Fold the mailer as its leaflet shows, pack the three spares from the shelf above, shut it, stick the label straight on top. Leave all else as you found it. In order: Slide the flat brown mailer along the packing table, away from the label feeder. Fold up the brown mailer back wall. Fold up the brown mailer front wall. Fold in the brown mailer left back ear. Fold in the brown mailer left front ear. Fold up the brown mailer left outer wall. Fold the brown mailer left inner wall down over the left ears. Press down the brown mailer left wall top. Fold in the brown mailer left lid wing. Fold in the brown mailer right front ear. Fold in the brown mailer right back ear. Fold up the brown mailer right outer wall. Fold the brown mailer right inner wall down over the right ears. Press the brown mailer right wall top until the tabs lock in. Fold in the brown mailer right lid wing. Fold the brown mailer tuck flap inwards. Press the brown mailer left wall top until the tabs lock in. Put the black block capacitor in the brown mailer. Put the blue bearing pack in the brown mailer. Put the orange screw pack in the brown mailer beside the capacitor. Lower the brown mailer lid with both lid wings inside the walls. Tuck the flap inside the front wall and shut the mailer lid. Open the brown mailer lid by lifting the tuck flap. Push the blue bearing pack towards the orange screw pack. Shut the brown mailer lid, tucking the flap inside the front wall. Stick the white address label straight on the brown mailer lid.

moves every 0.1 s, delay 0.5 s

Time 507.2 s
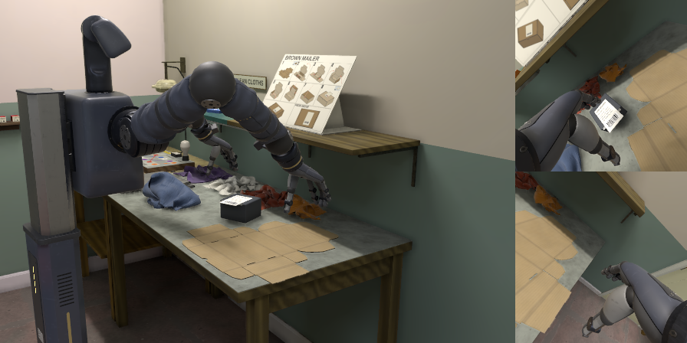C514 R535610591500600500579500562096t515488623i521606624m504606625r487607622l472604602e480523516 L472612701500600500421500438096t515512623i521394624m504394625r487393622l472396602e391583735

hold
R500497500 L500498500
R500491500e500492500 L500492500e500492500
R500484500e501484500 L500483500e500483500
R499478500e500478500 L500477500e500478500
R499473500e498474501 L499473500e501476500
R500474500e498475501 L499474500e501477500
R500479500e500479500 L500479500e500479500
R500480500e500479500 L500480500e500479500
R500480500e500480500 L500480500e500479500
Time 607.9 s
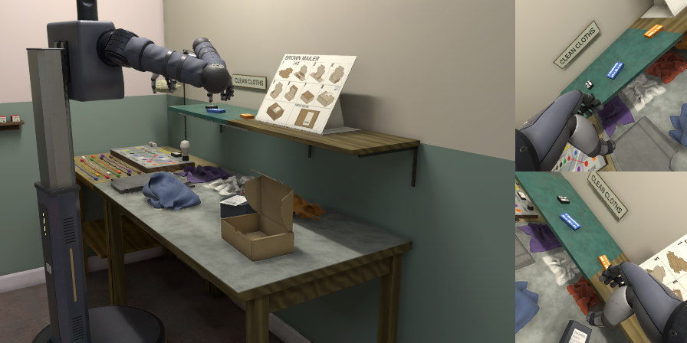C514 R464554769500600499556501583065t515507624i521587625m504587625r488587622l472589609e472532679 L403553841500600500411500454068t515495624i521412626m504412625r488411622l473410609e309529855

R495506555501502500500e487497550 L541508539501496499500l500499500e540497497
R495507557501502500500e485495549 L542509541501497499500e542493494
R495507558501502499500e481495548 L539509539501497499500
R495506558502502499500e477493548 L524506524
R495505552 L508501508
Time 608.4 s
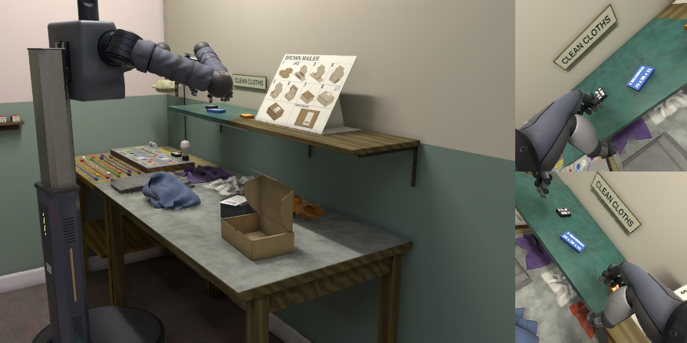C514 R461558803500600498559502581065t515507624i521587625m504587625r488587622l472589609e469536711 L428559865499600499414499448074t515498624i521409626m504409625r488408621l473407608e330532854

R496503531501501500500
R498500510501501499500
hold
hold
hold
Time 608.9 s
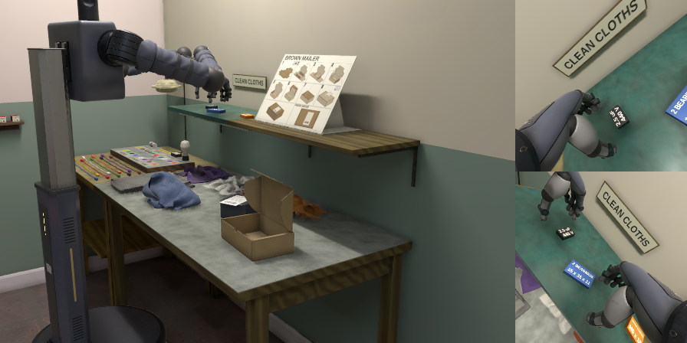C514 R459562832500600499561501579065t515507624i521587625m504587625r488587622l473589609e458532737 L444563881500600499417499445074t515498624i521409626m504409625r488408621l473406608e346529851

R500501500
R497506505 L503504498500499500500
R495515513 L510510494500496500500
R495521515 L516515492500495500500
R498520510 L515517493500496500500
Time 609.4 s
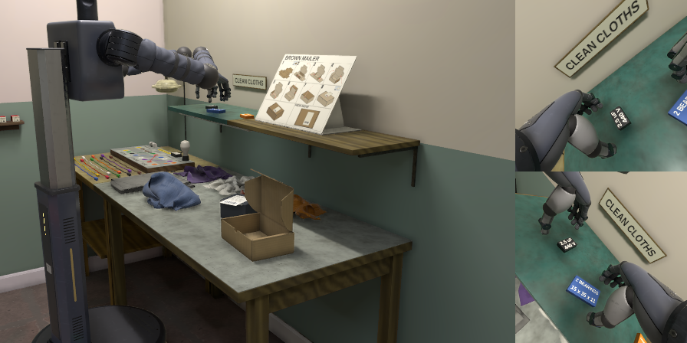C514 R459562837500600500562500578065t515507624i521587625m504587625r488587622l473589609e457531739 L444562880500600500417500445074t515498624i521409626m504409625r488408621l473406608e346529851

R500518504 L511516495500497500500
R500516501 L505513497
R499511500 L501512498
L499512500
L499509500
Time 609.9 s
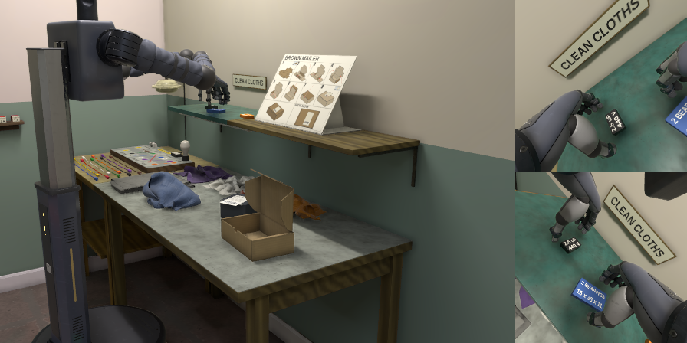C514 R457569842500600500562500578065t515507624i521587625m504587625r488587622l473589609e453534743 L448567878500600500419500441074t515498624i521409626m504409625r488408621l473406608e351532848

R500501500 L500504500
hold
Rt500504500i500495500m500496500r500496500l500496500 Lt500495500i500503500m500504500r500505500l500508502
Rt500505500i500494500m500495500r500495500l500495500 Lt500494500i500504500m500505500l500509502
Rl500495500 Lt500494500i500504500r500505500l500508501
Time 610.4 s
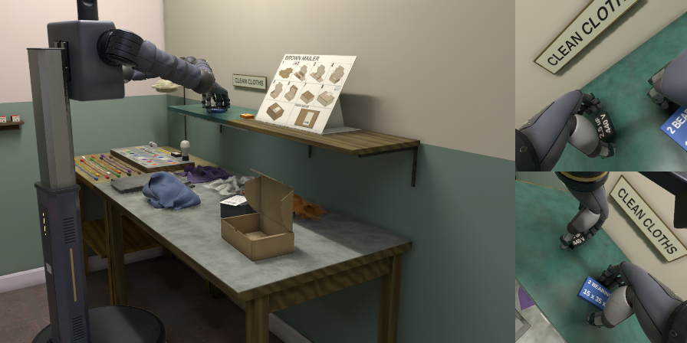C514 R457574842500600500562500578065t515507624i521587625m504587625r488587622l473589609e452536743 L450574877500600500421500439074t515498624i521409626m504409625r488408621l473406608e352534847

Rt500505500i500495500m500495500r500495500l500496500 Lt500494500i500504500m500505500r500505500l500505500
Rt500505500i500495500m500495500r500495500l500495500 Lt500495500i500504500m500505500r500505500l500504500
Ri500495500r500495500l500495500 Lt500495500i500504500m500505500r500505500l500505500
Rt500505500i500495500m500495500r500495500l500495500 Lt500495500i500505500m500505500r500505500l500504500
R501501500t500505500i500496500m500495500r500495500l500495500 Lt500495500i500505500m500505500r500505500l500504500
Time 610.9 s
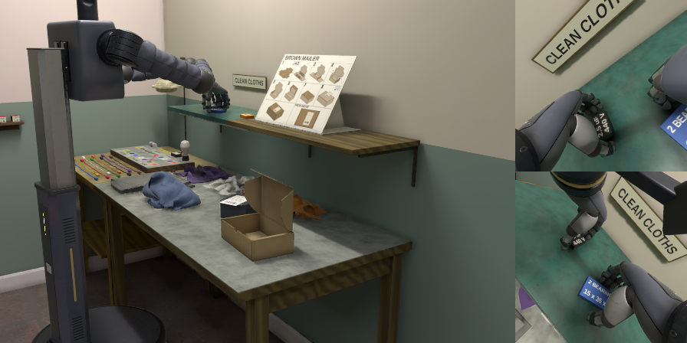C514 R457574842500600500562500578059t515509624i521581625m504583625r488583622l473584609e452536743 L450575877500600500421500439066t515493624i521412626m504412625r488413621l473415609e352534847

Rt500505500i500496500r500495500l500495500 Li500505500m500505500r500505500l500504500
Rt500505500i500496500m500496500r500495500l500495500 Lt500496500i500505500m500505500r500505500l500504500
Rt500505500i500496500m499496500r500495500l500495500 Lt500496500i500505500m500505500r500505500l500504500
Rt500505500i500496500m499496500r500495500l500495500 Lt500501500i500505500m500500501r500505500l500504500
Rt500506500i500496500m500496500r500494500l500495500 Lt500501500i500505500m500499500r500505500l500505500
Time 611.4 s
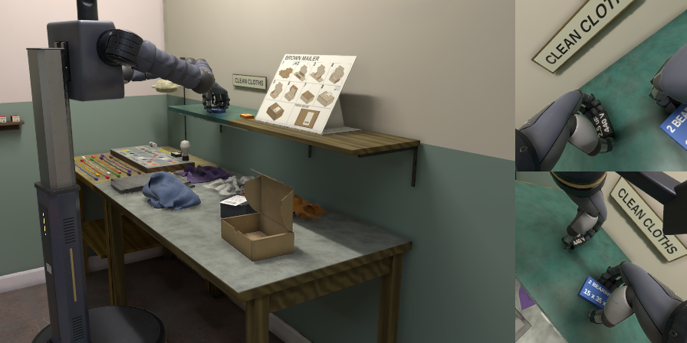C514 R457574842500600500562500578048t515513624i521575625m504576625r488576622l473577609e452536743 L450574877500600500421500439053t515487624i521418626m504419625r488420621l473422609e352534847

Rt500501500i501500500m500495500r500499500l500495500 Li500506500r500505500l500505500
Rl500495500 Lt500496500i500501500m500501500r500501500l500499500
Rt500507499i500498500m500500499r500498499l500499500 Lt501490499i500503499m500503499r500499500l500497500
Rt500513498i500495499m500500499 Lt501485498i500505499m500505499
Rt501517497i499493499m500498499 Lt501486498i500506499
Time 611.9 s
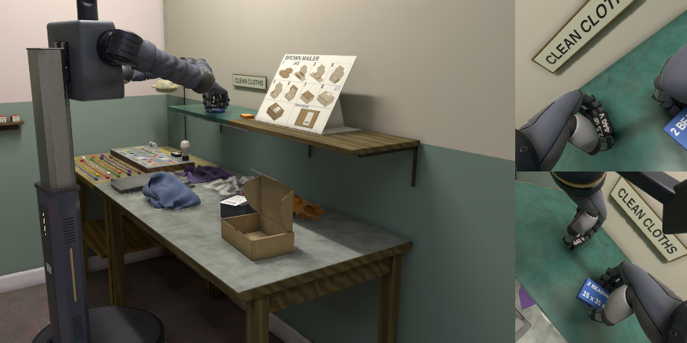C514 R457574842500600500562500578040t515515625i521570625m504570625r488569622l473569609e452536743 L450574877500600500421500439049t515487624i521423626m504422625r488429621l472429609e352534847

Lt501486498i500508499m500505499r500501500
Rt500515498i500492498m500495499 Ll500501500
Rr500497499
hold
hold
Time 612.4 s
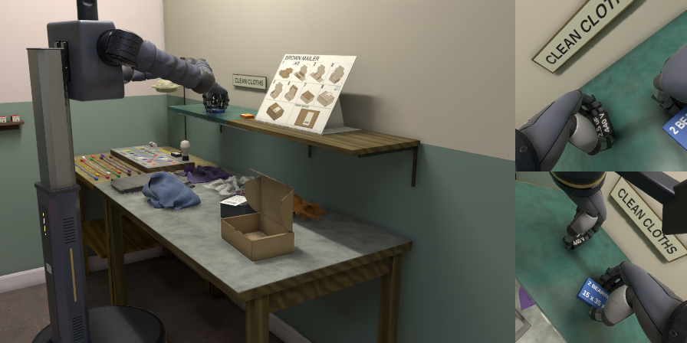C514 R457574842500600500562500578039t516517624i521571625m504570625r488569622l473567609e452536743 L450574877500600500421500439045t515484624i521423625m504423625r488429621l472427609e352534847

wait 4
Rt498514498
hold
hold
R501479492 L495480496
R502461481e518486487 L487461489500501501500
R504462463501499500500 L474461478500503500500
R505477447500498500500 L462476468500505500500e461498513
R506486440500498500500 L456486463500505500500e456501511
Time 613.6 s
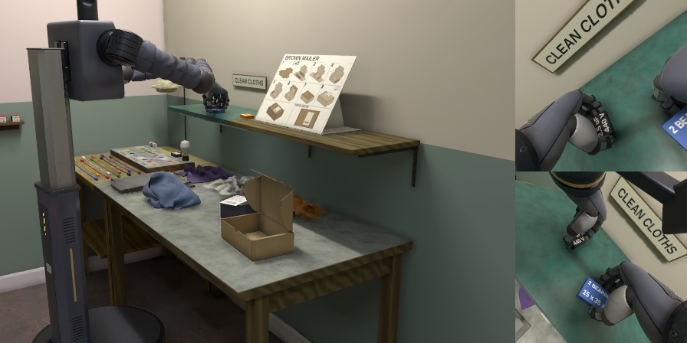C514 R457574842500600500562500578038t515517624i521570625m503570625r487569622l473567609e452536743 L450574877500600500421500439045t515483624i521423625m504423625r488430621l472428609e352534847

R506490440500498500500 L456489463500505500500e457501508
R506491440499498501500 L456491464499505501500e459500506
R507491441499498501500 L456491465499506501500e461497504
R507491441 L455490464499506501500e462496502
R506491439499498500500 L455489463499505500500e462493501
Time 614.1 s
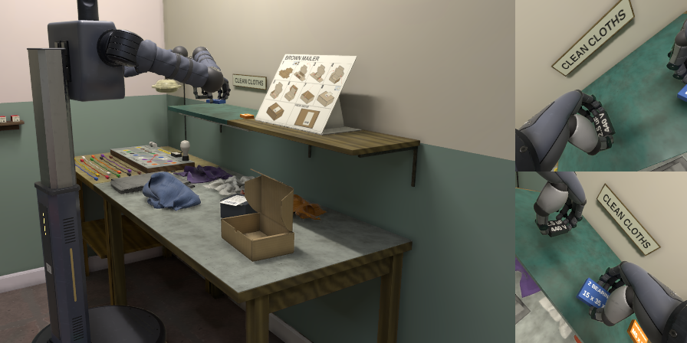C514 R459560821501600501561499580038t515517625i521570625m503569625r487569622l473567609e464534726 L435560865501600501417501444045t515483624i521423625m504423625r488430621l472428609e336532853

R506490439 L455490462499505500500
R506490440500498500500 L458491465500505501500
R506491440 L474494479
R507491444499498501500 L491498493499501501500
R505494466 Lt500487498
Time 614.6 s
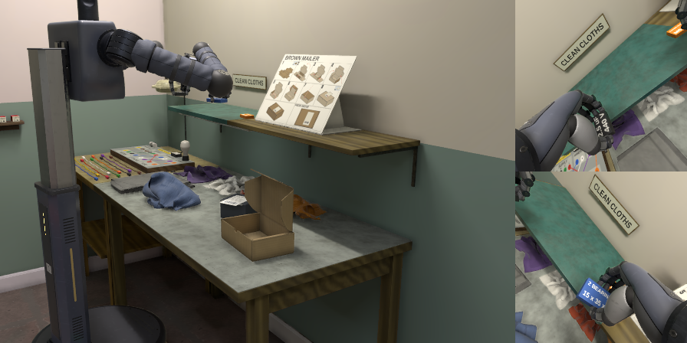C514 R463556789500600500558500581038t515517625i521570625m503569625r487569622l473567609e472535696 L411555846501600500412501452045t515483624i521423625m504423625r488430621l472428609e315530855

R502498489
R500500501500500500500
hold
hold
hold
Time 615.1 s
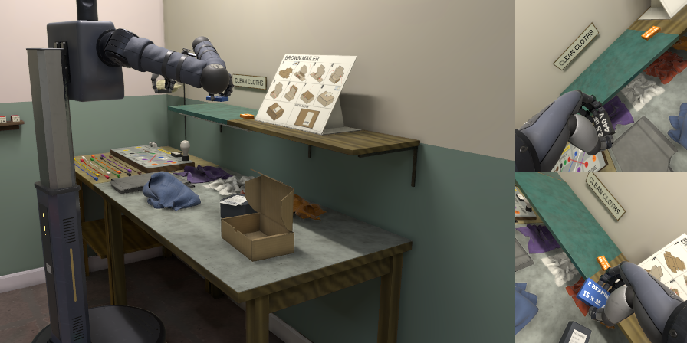C514 R465552760500600500556500583038t515517625i521570625m503569625r487569622l473567609e470528665 L399552836500600500410500456045t515483624i521423625m504423625r488430621l472428609e306528854

hold
R501500499 L501499499
R501500499 L500500499
R500499499
hold
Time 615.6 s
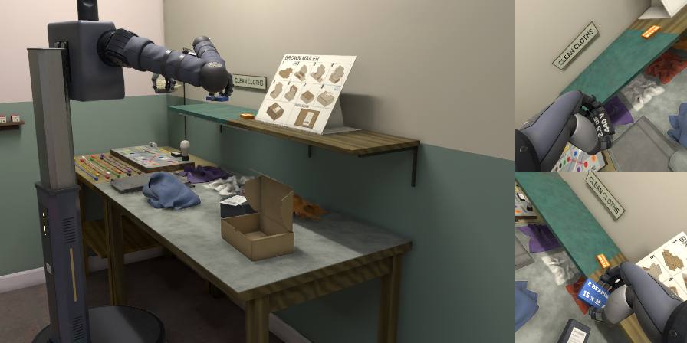C514 R465552761500600500556500583038t515517625i521570625m503569625r487569622l473567609e469528665 L399552836500600500410500456045t515483624i521423625m504423625r488430621l472428609e306528854

hold
hold
B500500501
B500500507
B500500515
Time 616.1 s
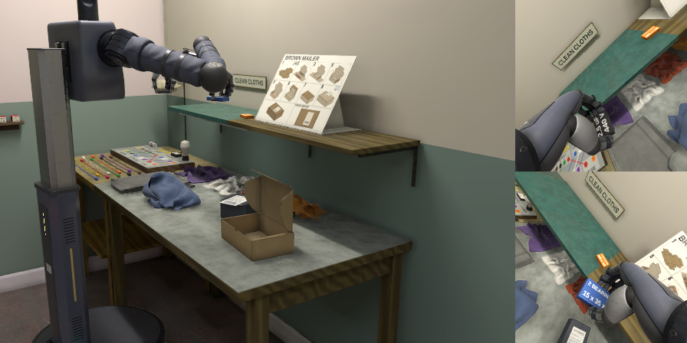C514 R465552760500600500556500583038t515517625i521570625m503569625r487569622l473567609e469528664 L400552836500600500410500456045t515483624i521423625m504423625r488430621l472428609e306528854

B500500524
B500500531
B500500538
R499500501 L499499501 B500500544
R499500501 B500500551
L499500500 B500500557
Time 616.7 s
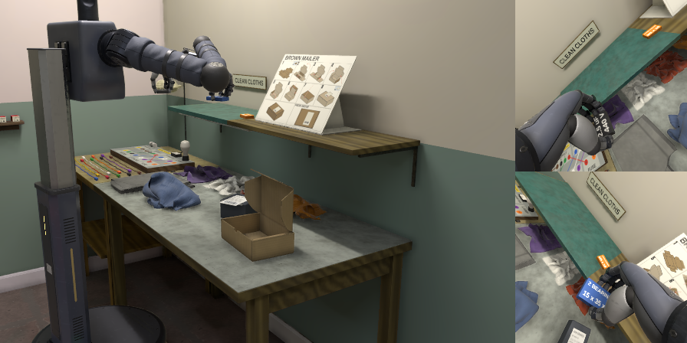C514 R465552764500600500553500585038t515517625i521570625m503569625r487569622l473567609e471528669 L396552837499600500412499453045t515483624i521423625m504423625r488430621l472428609e301528853

B500500563
L498500500 B500500568
R499499500 B500500572
R499499500 B500500575
R499499500 B500500578
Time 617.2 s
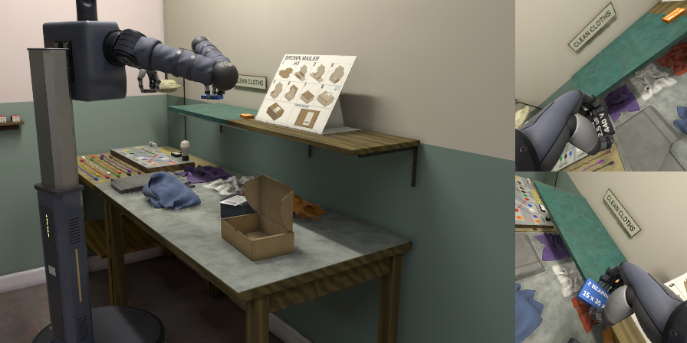C514 R455552786500600500537500593038t515517625i521570625m503569625r487569622l473567609e479528693 L374552845499600500422500438045t515483624i521423625m504423625r488430621l472428609e278528843

B500500581
B500500583
B500500584
B500500584
B500500583
